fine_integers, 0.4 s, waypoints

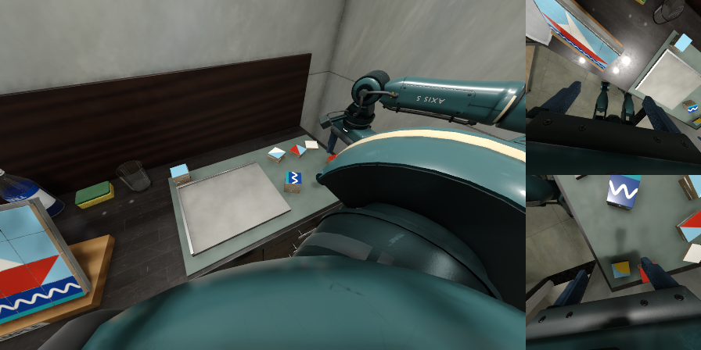R 211 -515 147, 1 -1 -100, 91 -42 1, 95. L 462 122 375, 0 0 -100, 1 -100 0, 110. Base. Head -45 46. Camera 87 -56 501, 49 -49 -72, -70 -71 0
21100,-51521,14684,26359,16905,-7,9505,46234,12207,37478,-31389,-120,70,11000,0,0,0,-7791,8025

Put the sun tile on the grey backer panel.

18817,-58681,5918,26530,16751,-172,7200,46232,12186,37481,-31387,-119,71,11000,-21,-4,0,-7788,8024
